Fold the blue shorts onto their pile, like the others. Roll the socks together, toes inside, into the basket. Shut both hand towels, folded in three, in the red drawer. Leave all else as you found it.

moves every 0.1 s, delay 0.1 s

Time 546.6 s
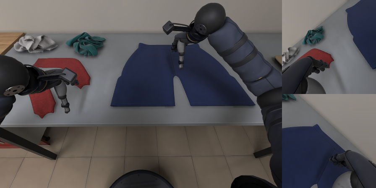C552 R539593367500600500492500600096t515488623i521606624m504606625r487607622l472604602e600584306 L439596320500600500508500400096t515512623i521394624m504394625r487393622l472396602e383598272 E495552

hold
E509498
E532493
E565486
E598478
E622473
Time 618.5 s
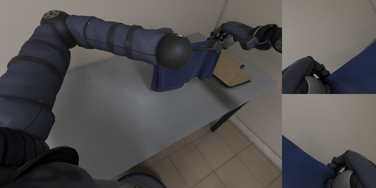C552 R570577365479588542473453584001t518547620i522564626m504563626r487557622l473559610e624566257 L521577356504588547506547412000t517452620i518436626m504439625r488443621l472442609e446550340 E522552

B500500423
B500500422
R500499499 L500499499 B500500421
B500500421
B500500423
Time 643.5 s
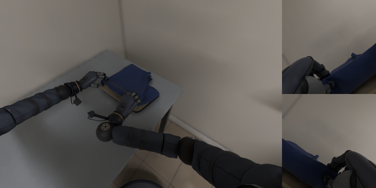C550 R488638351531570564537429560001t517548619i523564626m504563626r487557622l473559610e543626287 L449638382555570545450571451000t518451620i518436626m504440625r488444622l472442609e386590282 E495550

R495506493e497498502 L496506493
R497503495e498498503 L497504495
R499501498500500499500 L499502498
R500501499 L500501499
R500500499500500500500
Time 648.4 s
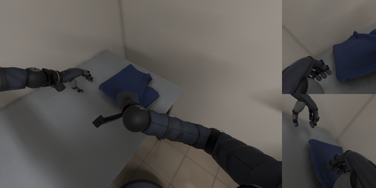C550 R481625331487596524477474594055t515512624i521581626m504582625r487583621l472584609e565622293 L431625366520596520451528417055t515489624i521418625m504418625r488418622l472415609e378541280 E495550

L520498504503500497500
L522497503503500497500
L524495504504501497500
L525494504505500496500
L526493503505499495500e498521501
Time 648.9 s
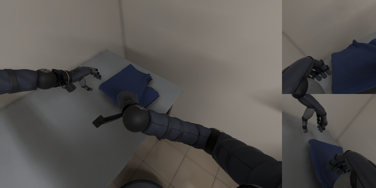C550 R481625331487596524477474594055t515512624i521581626m504582625r487583621l472584609e565622293 L444623369526593526452536420055t515489624i521418625m504418625r488418622l472415609e378548282 E495550

L526493503504499495500e499523502
L525491503504499496500e499522501
Re500502500 L524489502504498496500e500523501
L521489501504497495500e500525499
L519487501503496495500e500526498
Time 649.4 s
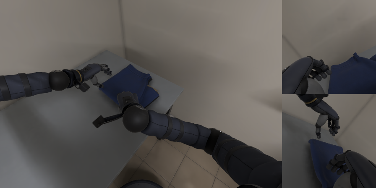C550 R481625331487596524477474594055t515512624i521581626m504582625r487583621l472584609e565622292 L458618370533588534458546422055t515489624i521418625m504418625r488418622l472415609e378560283 E495550

L515487501503496496500e500526497
L511487500502496496500e500525496
L506486500501494496500e500526494
R500500500 L502487499501494497500e500528492
L497488498501494497500e500527490
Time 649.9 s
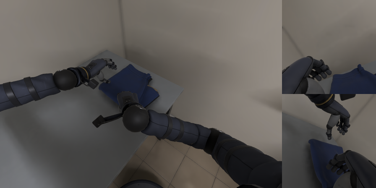C550 R481625331487596524477474594055t515512624i521581626m504582625r487583621l472584609e565622293 L464611371536584540469551420055t515489624i521418625m504418625r488418622l472415609e378575280 E495550

L492489497500494498500e500527488
L488489496498493499500e500526487
L484491495498493499500e500525485
L480492494498494499500e500524483
L476494492497494500500e500523482
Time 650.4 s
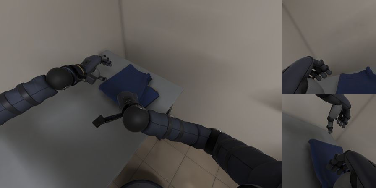C550 R481625331487596524477474594055t515512624i521581626m504582625r487583621l472584609e565622293 L458605369533584543481550416055t515489624i521418625m504418625r488418622l472415609e378589272 E495550

L473496489496494501500e500521481
L471498488496494502500e500519480
L469499486495495503500e500518479
L468500484495495503500e500516479
L467502483495495503500e499514478
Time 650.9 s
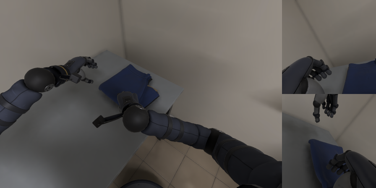C550 R481625331487596524477474594055t515512624i521581626m504582625r487583621l472584609e565622293 L442604362526588539488543410055t515489624i521418625m504418625r488418622l472415609e378599261 E495550

L468502481495496504500e499513478
L468503479495497504500e500511478
L469503478495497504500e500510478
L471503478495498505500e500508480
L473503478495498505500e500506481
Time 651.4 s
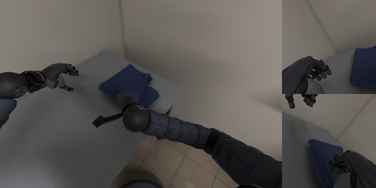C550 R481625331487596524477474594055t515512624i521581626m504582625r487583621l472584609e565622293 L424606350517593532492534406055t515489624i521418625m504418625r488418622l472415609e377605248 E495550

L474502478495498505500e500504482
L476502478495499505500e500503483
L479502479495499504500e500503485
L482502481496499504500e500502486
L483501483496500504500e499501487
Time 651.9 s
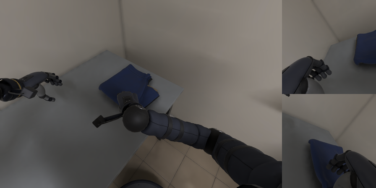C550 R481625331487596524477474594055t515512624i521581626m504582625r487583621l472584609e565622293 L410607338508597524492525403055t515489624i521418625m504418625r488418622l472415609e377607238 E495550

L485501484496500503500e499500489
L488501486497500503500e500500490
L491500488498500503500e500499492
L493500491498500502500e499499494
L494500494498500501500e499499496
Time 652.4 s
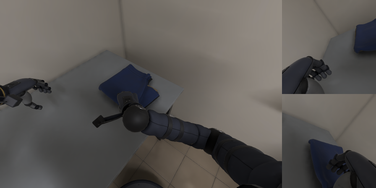C550 R481625331487596524477474594055t515512624i521581626m504582625r487583621l472584609e565622293 L403608330503598519491519402055t515489624i521418625m504418625r488418622l472415609e377607233 E495550

L496500496
hold
L501500500500500501500
L501500500
hold
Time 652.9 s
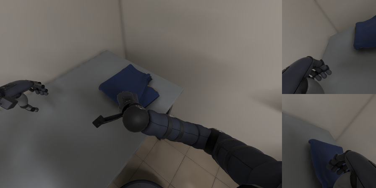C550 R481625331487596524477474594055t515512624i521581626m504582625r487583621l472584609e565622293 L401608328501598517490518402055t515489624i521418625m504418625r488418622l472415609e377607232 E495550

hold
R506497500
R515493500499501499500i500501500l500501500
R524490501
R530487502499501499500t500499500i500501500m500501500r500501500e522493503
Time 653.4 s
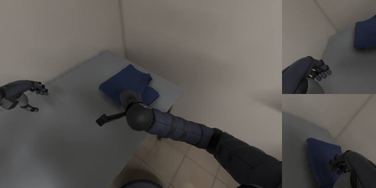C550 R487623331488597523478475594055t515512624i521582626m504582625r487583621l472585609e569621293 L401608328501598517491518402055t515489624i521418625m504418625r488418622l472415609e377607232 E495550

R536485502499502498500i500501500e526491503
R540484502499502498500t500499500i500501500m500501500l501501500e529490500
R541485502499502498500
R542486503499502498500t500499500i500501500m500501500r500501500l500501500
R542487503499502497500
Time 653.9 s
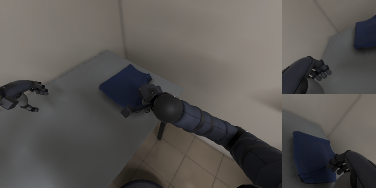C550 R506615332491597522480477595057t515511624i521583626m504583625r487583621l473586609e582617292 L401608328501598518491518402055t515489624i521418625m504418625r488418622l472415609e377607232 E495550

R542489503499502497500t500499500i500501500m500501500
R542491503499503498500
R543494503499502498500e540483483
R543495503e544479478
R543496503499499499500
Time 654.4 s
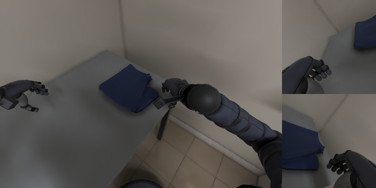C550 R530610334496598521483479596059t515510624i521584626m504584625r487584621l472586609e602610286 L401608328502598517491518402055t515489624i521418625m504418625r488418622l472415609e377607232 E495550

R543497504499498500500
R544497504499498500500
R544497504499498500500
R543498504499498500500
R535498503
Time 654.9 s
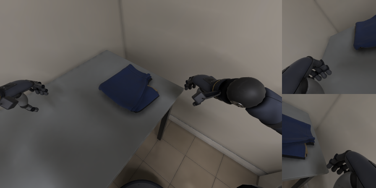C550 R556608336496598518479481596059t515510624i521584626m504584625r487584621l472586609e630587262 L401608328501598517491518402055t515489624i521418625m504418625r488418622l472415609e377607232 E495550

R525498502500499500500
R520499502
R518500502500499500500e509466484
R519499502e502500483
R527499502499499500500e496528479
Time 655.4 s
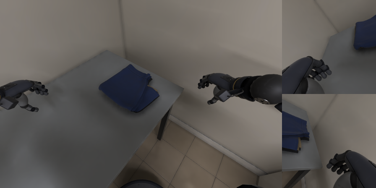C550 R568608337495598518477481595059t515510624i521584626m504584625r487584621l472586609e636572251 L401608328501598518491518402055t515489624i521418625m504418625r488418622l472415609e377607232 E495550

R533500503499499500500
R530500503500499499500
R522500502
R511500501
hold
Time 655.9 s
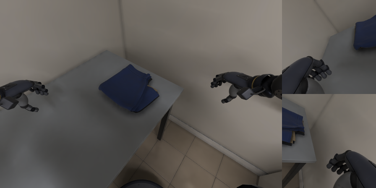C550 R581608338496598517475482595059t515510624i521584626m504584625r487584621l472586609e634584242 L401608328501598517491518402055t515489624i521418625m504418625r488418622l472415609e377607232 E495550

R500499500500500500500
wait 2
B500500499
B500500493
B500500482
B500500468
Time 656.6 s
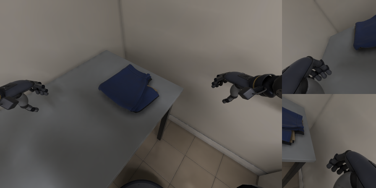C550 R581608338496598517475482595059t515510624i521584626m504584625r487584621l472586609e634584241 L401608328501598518491518402055t515489624i521418625m504418625r488418622l472415609e377607233 E495550

R501500499 L502500501 B500500456
R502500499 B500500447
B500500439
B500500432
B500500428
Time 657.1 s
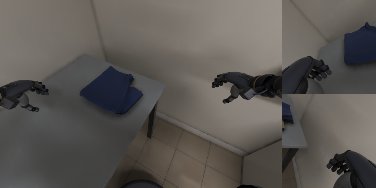C550 R581608338496598517475482595059t515510624i521584626m504584625r487584621l472586609e634584238 L402608329501598517491518402055t515489624i521418625m504418625r488418622l472415609e377607236 E495550

L501499500 B500500426
R501500499 B500500425
B500500426
B500500430
R499500500 B500500436
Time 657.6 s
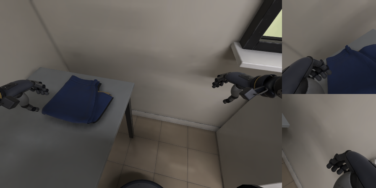C550 R582608338496598517475482595059t515510624i521584626m504584625r487584621l472586609e634585238 L402608329501598517491517402055t515489624i521418625m504418625r488418622l472415609e377607236 E495550

L499500500 B500500443
B500500453
B500500464
R499500500 L499500499 B500500476
B500500488
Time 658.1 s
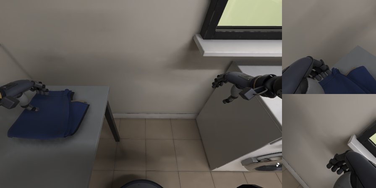C550 R581608338496598517475482595059t515510624i521584626m504584625r487584621l472586609e633585241 L401608329501598517491517402055t515489624i521418625m504418625r488418622l472415609e377607233 E495550

R498499501 L499500499 B499500497
B495500500
B489500501
B484500501
L500499497 B479500501
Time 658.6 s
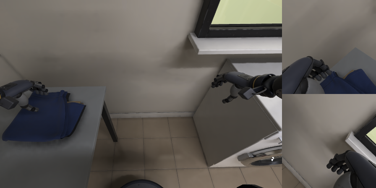C550 R581608338496598517475483595059t515510624i521584626m504584625r487584621l472586609e634584241 L401608328501599517491517402055t515489624i521418625m504418625r488418622l472415609e377607230 E495550

B474500500
B470500500
R500500499 B465500500
B460500500
B456500500
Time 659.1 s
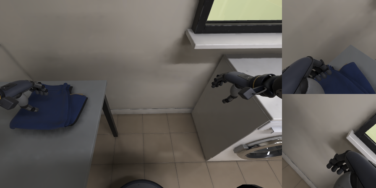C550 R581608338496598517475483595059t515510624i521584626m504584625r487584621l472586609e634584239 L401608328501598517491517402055t515489624i521418625m504418625r488418622l472415609e377607229 E495550

B452500501
B448500501
B445500501
B441500500
B438500500
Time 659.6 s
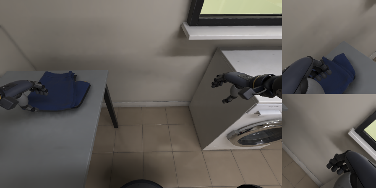C550 R581608338496598517475483595059t515510624i521584626m504584625r487584621l472586609e634584239 L401608328501598517491517402055t515489624i521418625m504418625r488418622l472415609e377607228 E495550

B436500501
B434500501
B431500501
B429500501
B428500501
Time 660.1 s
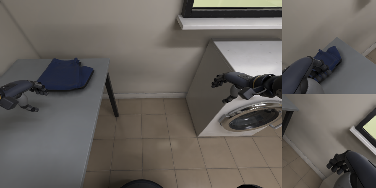C550 R581608338496598517475483595059t515510624i521584626m504584625r487584621l472586609e634584238 L401608328501598517491517402055t515489624i521418625m504418625r488418622l472415609e377607228 E495550

B428500500
B427500500
B427500501
B427500501
B428500501
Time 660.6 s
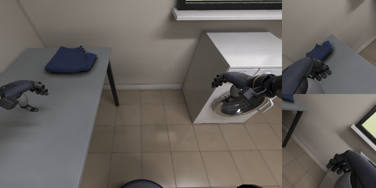C550 R581608338496598517475482595059t515510624i521584626m504584625r487584621l472586609e634584238 L401608328501598517491518402055t515489624i521418625m504418625r488418622l472415609e377607228 E495550

B429500501
B430500501
B431500500
B433500500
B436500501
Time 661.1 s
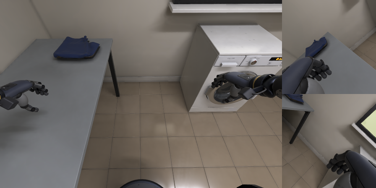C550 R581608338496598517475482595059t515510624i521584626m504584625r487584621l472586609e634584242 L401608328501598518491518402055t515489624i521418625m504418625r488418622l472415609e377607232 E495550

B439500501
B442500501
B445500500
B448500500
B452500500
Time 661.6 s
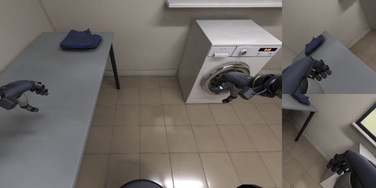C550 R581608338496598517475482595059t515510624i521584626m504584625r487584621l472586609e634584240 L401608328501598518491518402055t515489624i521418625m504418625r488418622l472415609e377607229 E495550

B456500501
B461500501
B465500500
B470500500
B474500500
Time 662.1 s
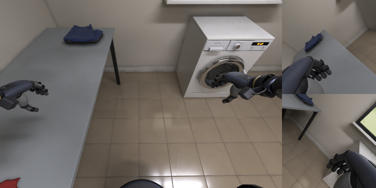C550 R581608338496598517475482595059t515510624i521584626m504584625r487584621l472586609e634584241 L401608328501598518491518402055t515489624i521418625m504418625r488418622l472415609e377607231 E495550

B479500500
B485500500
B490500500
hold
B499500502
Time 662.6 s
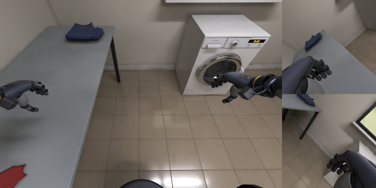C550 R581608338496598517475482595059t515510624i521584626m504584625r487584621l472586609e634584243 L401608328501598518491518402055t515489624i521418625m504418625r488418622l472415609e377607232 E495550

B500500507
B500500514
B500500522
B500500529
L499500500 B500500536
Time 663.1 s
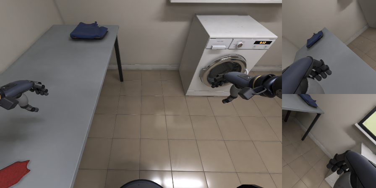C550 R581608338496598517475482595059t515510624i521584626m504584625r487584621l472586609e633584244 L401608328501598517491517402055t515489624i521418625m504418625r488418622l472415609e377607230 E495550

R499500501 L499500500 B500500542
B500500547
B500500553
L500500499 B500500558
R499500500 L499500499500499500500 B500500563
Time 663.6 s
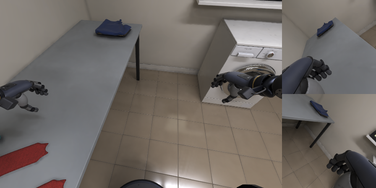C550 R581608338496598517475482595059t515510624i521584626m504584625r487584621l472586609e633584246 L401608328501598517491518402055t515489624i521418625m504418625r488418622l472415609e376607229 E495550

B500500567
B500500572
B500500575
R500500500500499500500 B500500577
B500500579
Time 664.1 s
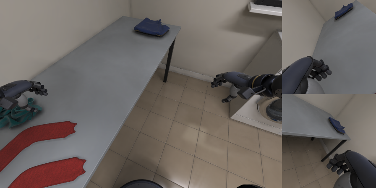C550 R581608338496598517475482595059t515510624i521584626m504584625r487584621l472586609e633583247 L401608328501598517491517402055t515489624i521418625m504418625r488418622l472415609e377607228 E495550

B500500582
L500500499 B500500583
B500500583
R499499499 B500500583
B500500582
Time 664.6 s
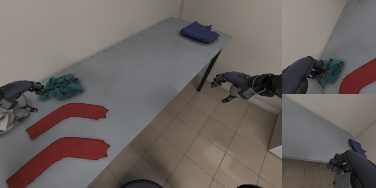C550 R581608338496598517474483595059t515510624i521584626m504584625r487584621l472586609e633583247 L401608328501598517491518402055t515489624i521418625m504418625r488418622l472415609e377607227 E495550

R500500500 B500500580
B500500578
B500500576
B500500573
B500500569
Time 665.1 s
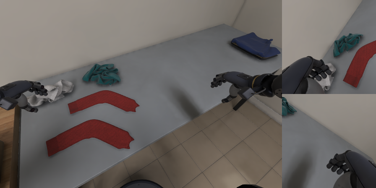C550 R581608338496598517474483595059t515510624i521584626m504584625r487584621l472586609e633583246 L401608328501598517491518402055t515489624i521418625m504418625r488418622l472415609e377607228 E495550

B500500564
B500500559
R501500499 L501500501 B500500554
B500500549
B500500543
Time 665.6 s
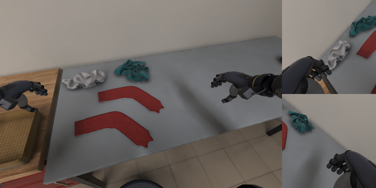C550 R581608338496598517474483595059t515510624i521584626m504584625r487584621l472586609e633584245 L401608328501598518491518402055t515489624i521418625m504418625r488418622l472415609e377607230 E495550

B500500536
B500500529
R501500500500501500500 B500500523
L501499500 B500500517
R501499499 L501500501500501500500 B500500509
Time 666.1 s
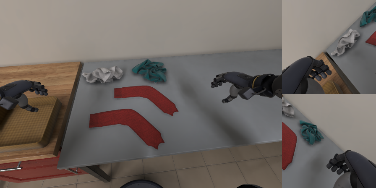C550 R581608338496598517475483595059t515510624i521584626m504584625r487584621l472586609e634584243 L401608328501598518491518402055t515489624i521418625m504418625r488418622l472415609e377607231 E495550

L501500501
hold
hold
hold
hold
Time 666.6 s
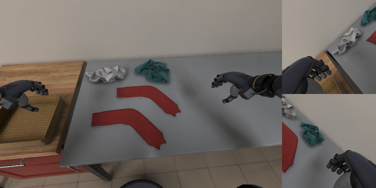C550 R581608338496598517475483595059t515510624i521584626m504584625r487584621l472586609e634584242 L401608328501598518491518402055t515489624i521418625m504418625r488418622l472415609e377607232 E495550

E503501
E512505
E521508
E521508
hold
hold
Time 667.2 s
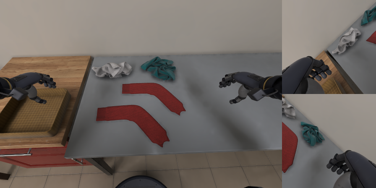C552 R589607332497598517482483597059t515510624i521584626m504584625r487584621l472586609e634583232 L409607336503598517483518403055t515489624i521418625m504418625r488418622l472415609e377607242 E499552

hold
hold
hold
hold
R497501501500499500500 L508501506500503500500
R493503501499498500500m500499500 L517501513499507500500t500499500i500501500r500501500l500501500
